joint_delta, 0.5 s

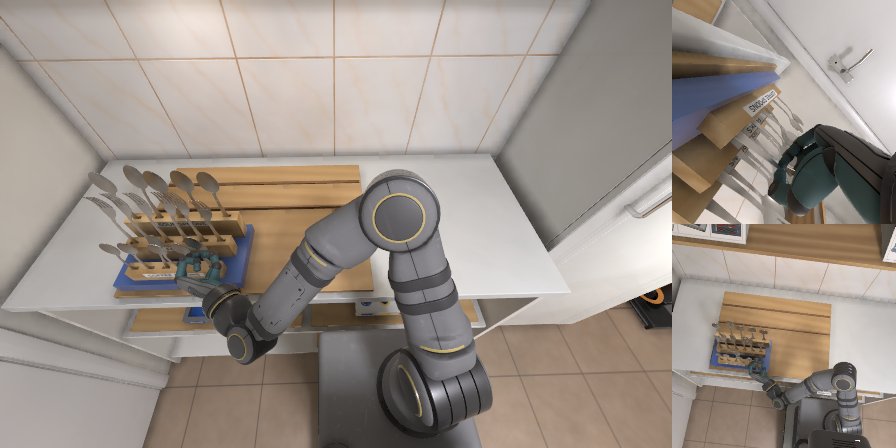R joints -14 39 66 133 22 -82 -130, 298 421 139, 99 15 2, -15 99 7, 0, tips 15 30 90, 16 44 92, 6 38 55. Torso joints 452. Base. Head -2 53. Camera 13 157 596, 60 -2 -80, -3 -100 0

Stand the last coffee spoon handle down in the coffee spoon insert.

R467541451494466474515500t500503499i501496498m500500500 B500500500
